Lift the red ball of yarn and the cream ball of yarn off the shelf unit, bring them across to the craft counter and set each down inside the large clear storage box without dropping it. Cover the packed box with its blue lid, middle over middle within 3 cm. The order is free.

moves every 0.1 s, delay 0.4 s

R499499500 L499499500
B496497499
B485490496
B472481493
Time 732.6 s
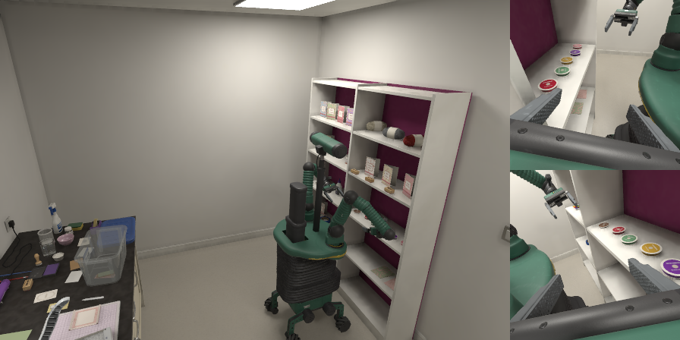C521 R703784716501539592600498500110e650713691 L676785832539542418408520466110e610714835

B463475491
B461474491
B466478492
B477485494
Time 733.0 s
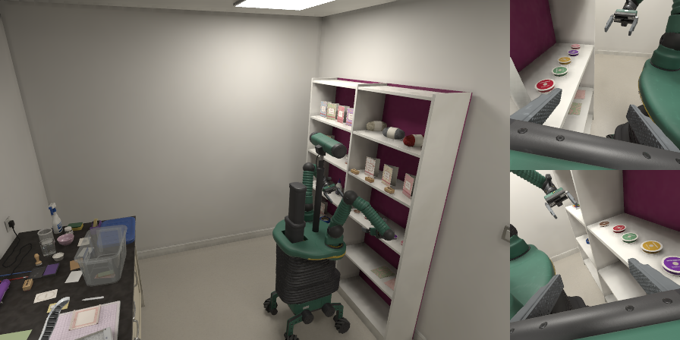C521 R700784713501540592600498499110e648713688 L674786829538542418408519467110e608714832

B490494497
hold
hold
hold
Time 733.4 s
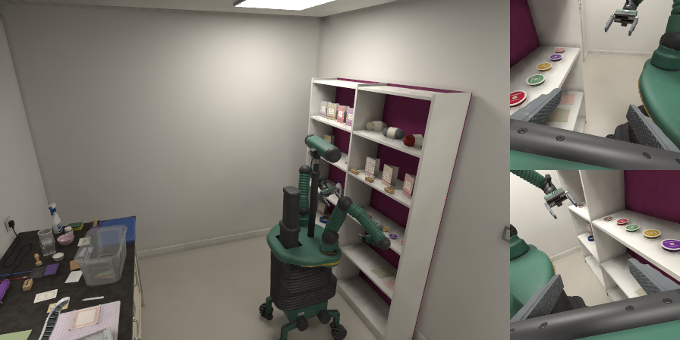C521 R687784692504539592600498497110e635713671 L664784809537543417407520469110e599714816

hold
hold
hold
hold
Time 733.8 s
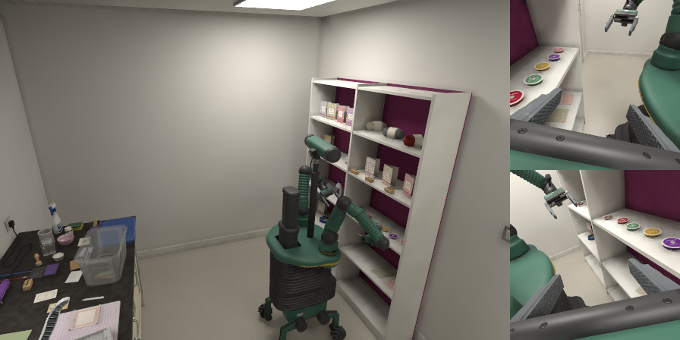C521 R686784693504540592600498496110e633713670 L664785810536542417407519469110e597714815

hold
hold
R499498500 L499498500
R499495500e500497500 L499495500e500497500
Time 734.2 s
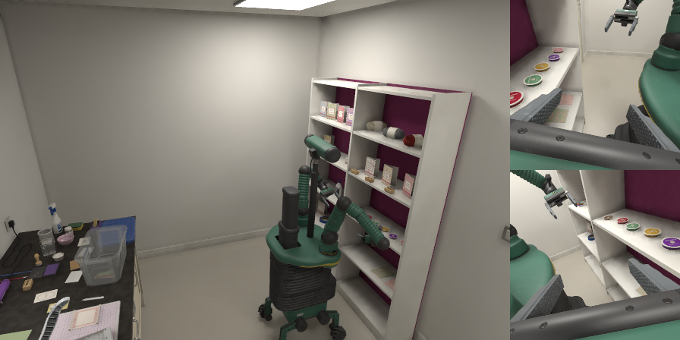C521 R686784692504539592600498496110e633713669 L664785809536542417407519469110e598714814

R499492500e500493500 L499492500e500493500
R499489500e500489499 L499489500e500489500
R499486500e500487499 L499486500e500486500
R499482500e500483500 L499483500e500483500
R499479500e500480500 L499480500e500480500
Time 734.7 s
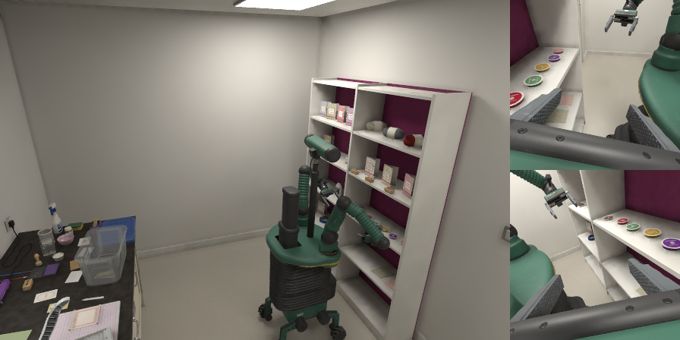C521 R686783692504539592600498496110e633713669 L664784809536542417407519469110e598714814

R499477500e500479500 L499477500e500478500
R499474499e500478502 L499474500e499478498
R499473499e499478503 L499472499e499478497
R499474500e499478502 L498474500e500478498
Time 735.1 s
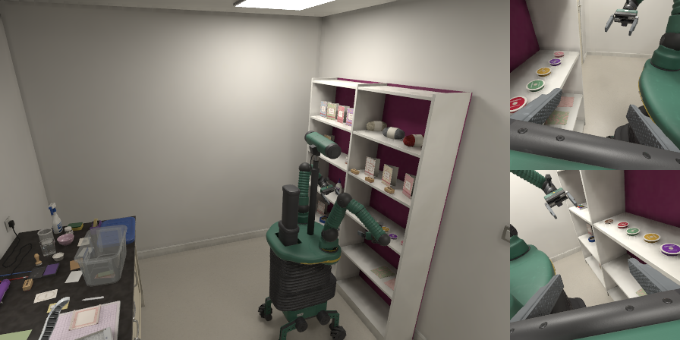C521 R686777692504539592600498496110e633707669 L664777809536542417407519469110e598708814

R498477500e500479500 L498477500e500479500
R498479500e500479499 L499479500e500479501
R499477500e500479500 L499478500e500479500
R499478500e500479500 L499478499e500479500
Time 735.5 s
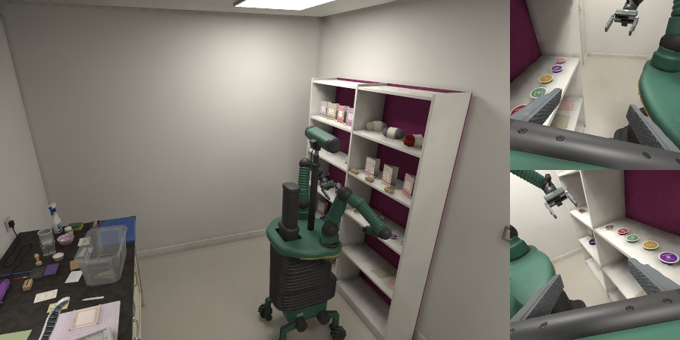C521 R686766692504539592600498496110e633697670 L664767809536542417407519469110e597698814

R499478500e500479500 L499478500e500479500
R499478500e500479500 L499477500e500479500
R499478500e500479500 L499478500e500479500
R499477500e500479500 L499478500e500479500
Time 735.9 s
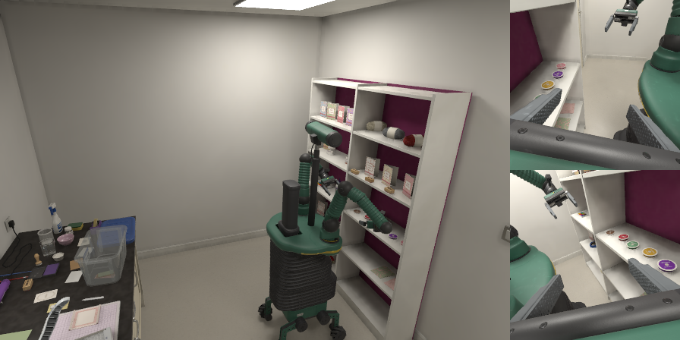C521 R686757692504539592600498496110e632688670 L664757809536542417407519469110e597689814

R499478500e500479500 L499478500e500479500
R499479500e500479499 L499479500e500479500
R499478500e500479500 L499478500e500479500
R499477499e500479500 L498477499e500479500
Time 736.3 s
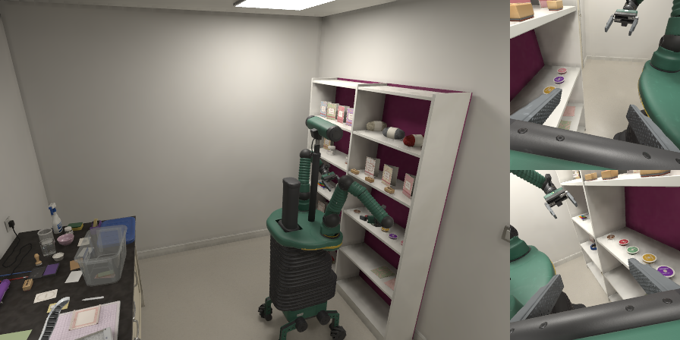C521 R686748692504539592600498496110e632679670 L664748809536542417407519469110e597680813

R499478499e500479500 L498478499e499479500
R498479500e500479499 L499479500e500479501
R498477500e500479500 L499477500e500479500
R499477500e500479500 L499477500e500479500
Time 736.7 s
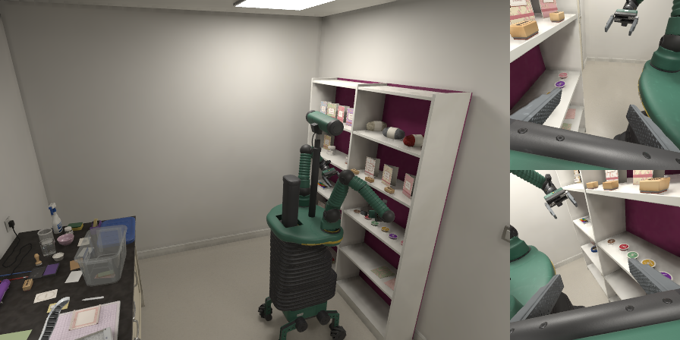C521 R686739692504539592600498496110e632670670 L664739809536542417407519469110e598671814

R499478500e500479500 L499478500e500479500
R499478500e500479500 L499478500e500479500
R499478500e500479500 L499478500e500479500
R499479500e500479499 L498479500e500479500
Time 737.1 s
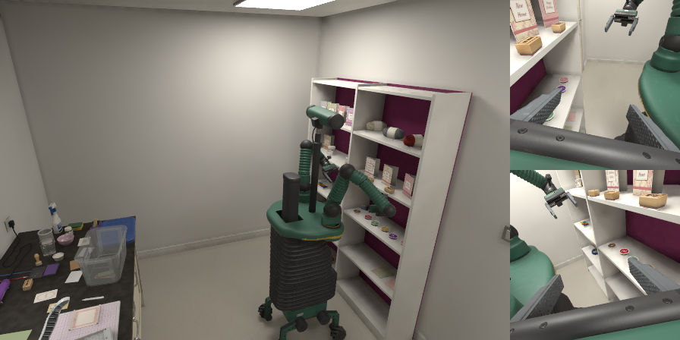C521 R686730692504539592600498496110e632661670 L664730809536542417407519469110e597662814

R498478500e500479500 L498478500e500479500
R498478499e500479500 L499478499e500479500
R499478500e500479500 L499478500e500479500
R499478500e500479500 L499478500e500479500
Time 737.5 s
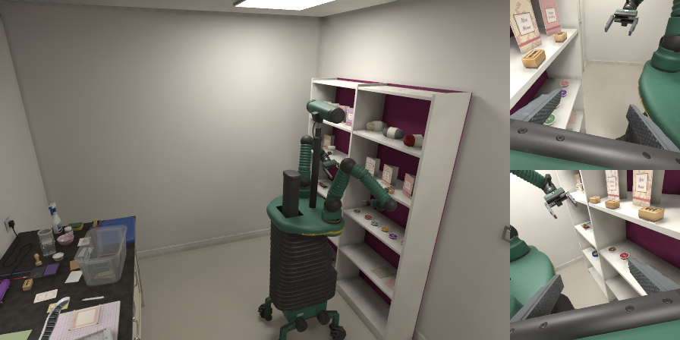C521 R686721692504539592600498496110e632652670 L664721809536542417407519469110e597653814

R499477500e500479500 L499478500e500479500
R499478500e500479500 L499478500e500479500
R499478500e500479500 L498477500e499479500
R498477500e500479500 L498477499e499479500
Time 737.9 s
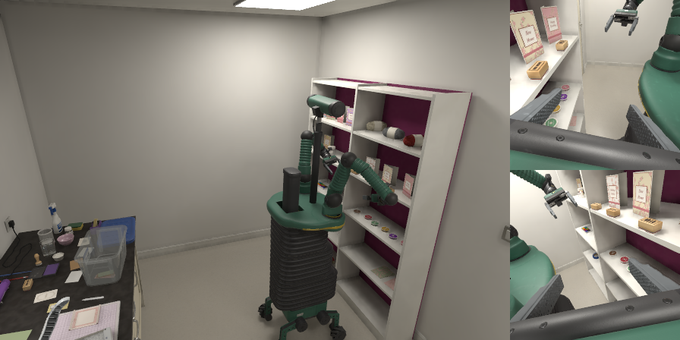C521 R686712692504539592600498496110e633643670 L664712809536542417407519469110e598644814

R498477499e500479500 L498478499e500479500
R498478499e500479500 L499478500e501479500
R499478500e500479500 L499478500e500479500
R499478500e500479500 L499478500e500479500
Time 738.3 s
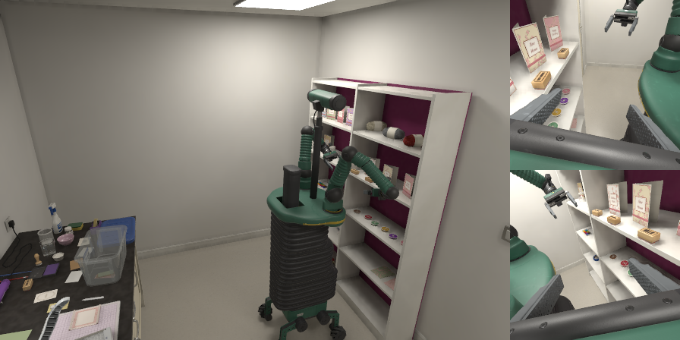C521 R686703692504539592600498496110e633634670 L664703809536542417407519469110e597635814

R499479500e500479499 L499479500e500479501
R499480500e500479498 L498480500e500479502
R498483500e501480496 L498483500e500480503
R498486500e501484497 L499486500e500484502
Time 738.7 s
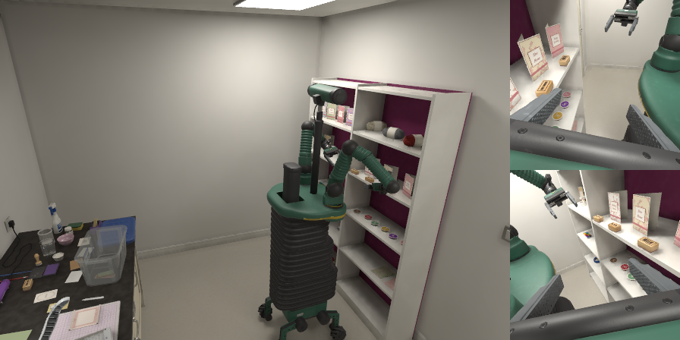C521 R686694692504539592600498496110e632625670 L664694809536542417407519469110e598626814

R499490500e500490499 L499490499e500490501
R499493500e500495500 L499493499e500495499
hold
hold
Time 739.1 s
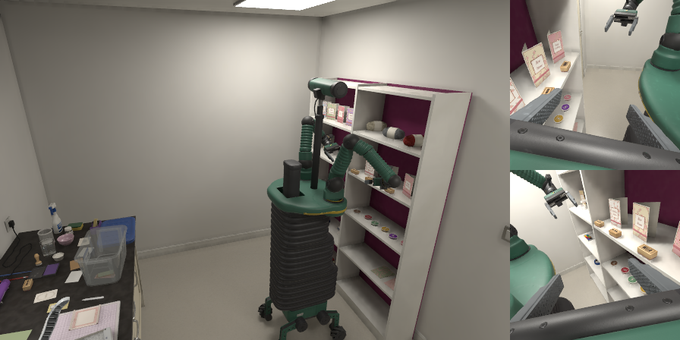C521 R686686692504539592600498497110e633616669 L664687809536542417407520469110e598617814

hold
R501493502497497497500 L501494501505503499500
R504488505494494494500 L503489502510507497500
R507483508490491490500 L507483503516511496500
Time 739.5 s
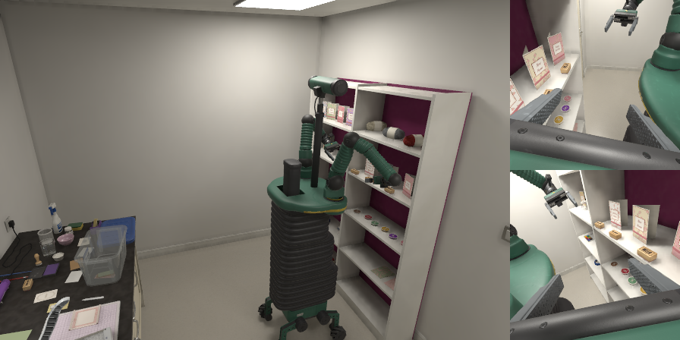C521 R686685692504539592600498497110e633613669 L664685809536542417407519469110e598614815

R510478510487488486500 L510479503520514495500
R512474512484486484500 L512476504523516494500
R513472513483485483500 L513475505525516493500
R513471513483484483500 L513474506526517492500
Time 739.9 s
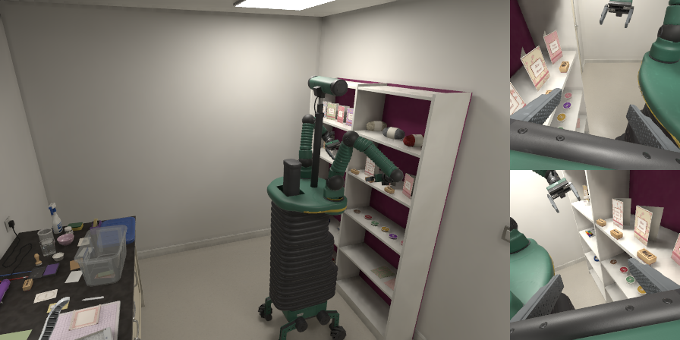C521 R688682693501545589600492503110e633612672 L665682810532549419406525478110e598613812

R513471512484484482500 L513473506525517492500
R514471512484484482500 L514472506525517493500
R515470512484485482500 L515472506525516493500
R516469512484485482500 L516471507525516492500
